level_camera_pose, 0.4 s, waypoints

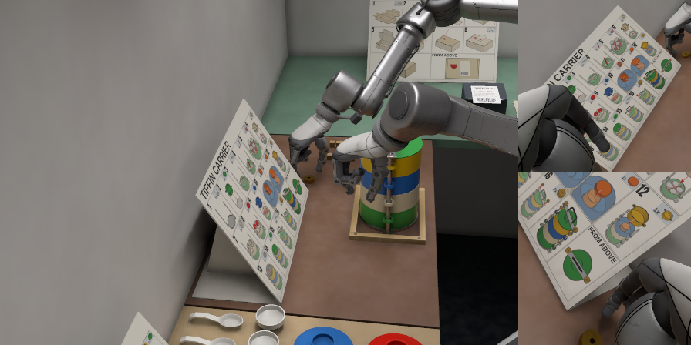R 64 912 1458, 0 100 0, -95 0 -32, 28, tips 14 20 134, 17 82 135, 7 47 80, -11 43 71. L 140 688 1018, 0 100 0, 80 0 -59, 13, tips 15 -30 134, 16 -72 135, 7 -47 80, -11 -44 71. Base. Camera 950, -4 53 85, 100 7 0
R516728614500600500405500468028t500500500i500500500m500500500r500500500 L535672504500600500580500441013t500500500i500500500m500500500r500500500 B500500500

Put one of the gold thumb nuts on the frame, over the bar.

R516733614500600500405500468019t501506500i500493500 Lt501500500
